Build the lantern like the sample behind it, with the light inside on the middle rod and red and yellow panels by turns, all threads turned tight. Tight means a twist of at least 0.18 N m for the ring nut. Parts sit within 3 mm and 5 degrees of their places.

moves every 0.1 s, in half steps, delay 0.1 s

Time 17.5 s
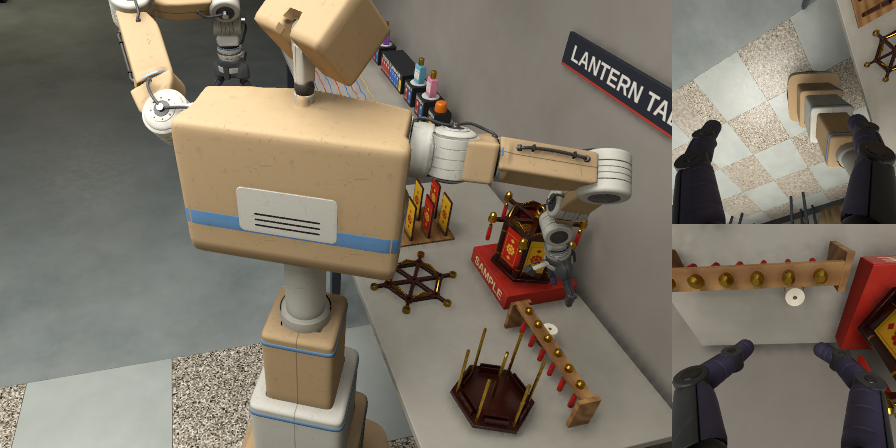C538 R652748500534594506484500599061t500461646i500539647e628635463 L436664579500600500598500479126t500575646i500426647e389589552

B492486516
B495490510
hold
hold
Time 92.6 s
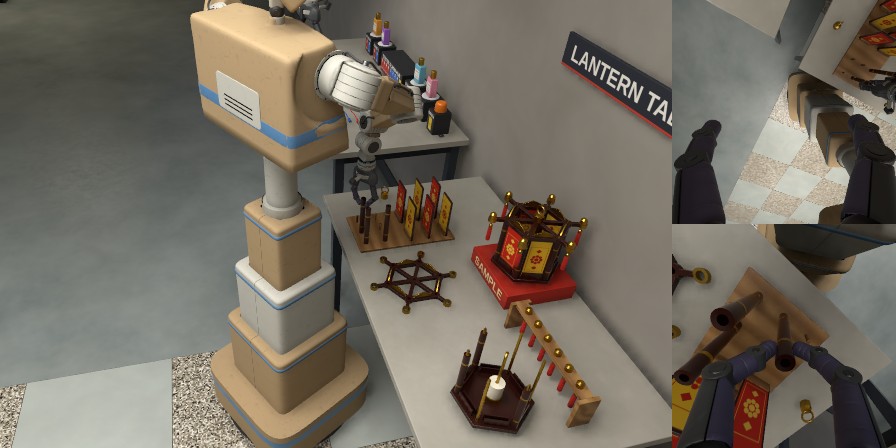C538 R529772628499600500423499563013t500486646i500515647e550664593 L481664701500600500567500425126t500575646i500426647e428589707

R499474496
R500448498t500511496
R502418498
R502398498
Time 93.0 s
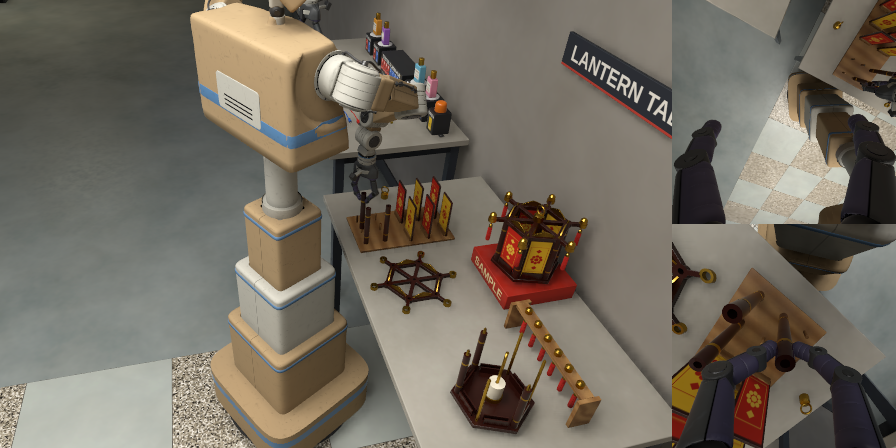C538 R529765628499600500423499563012t500486646i500515646e553661593 L481664701500600500567500425126t500575646i500426647e428589707

R502388498
R499386496498500500500
R499384496
R504388489e520414506
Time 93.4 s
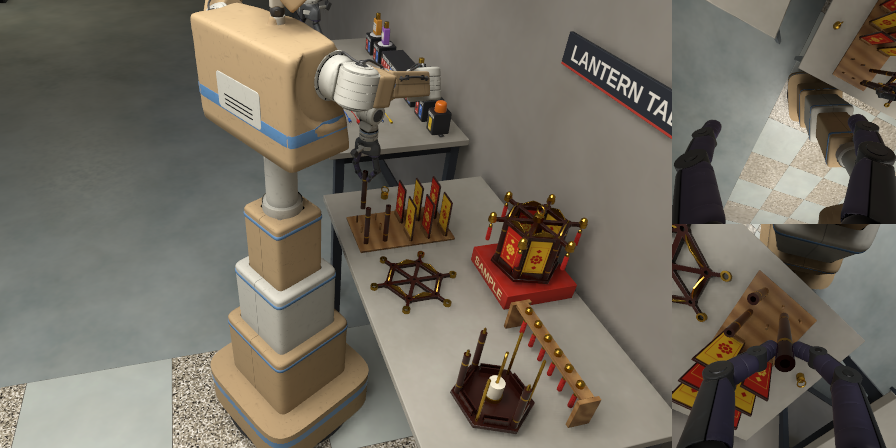C538 R529742628499600501423499563012t500486646i500515646e560648593 L481664701500600500567500425126t500575646i500426647e428589707

R514416458e532426485
R527444425e547442460
R536472399e553458442
R540486389e555472429
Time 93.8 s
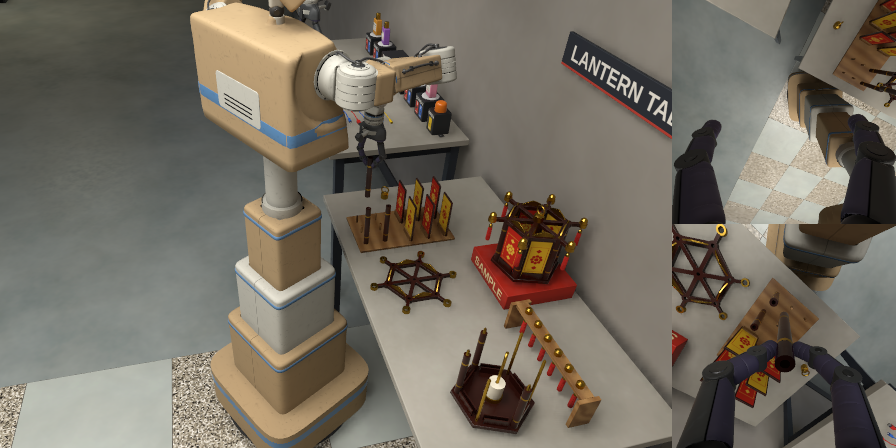C538 R533726618500600501423499563012t500486646i500515646e568634589 L481664701500600500567500425126t500575646i500426647e428589707

R540492387
R538494390
R540494387
R540494389
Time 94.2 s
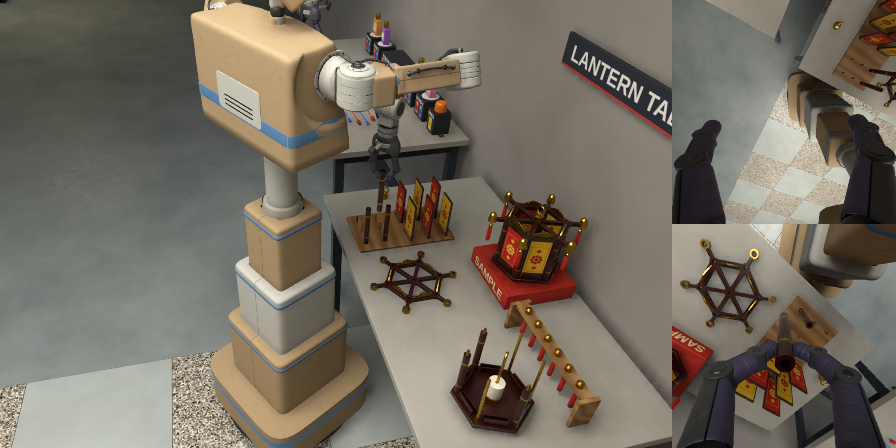C538 R541725595499600501423499563012t500486646i500515646e579630572 L481664701500600500567500425126t500575646i500426647e428589707

R539494392
R538494390e522492371
R537494392
R538494390e494490346
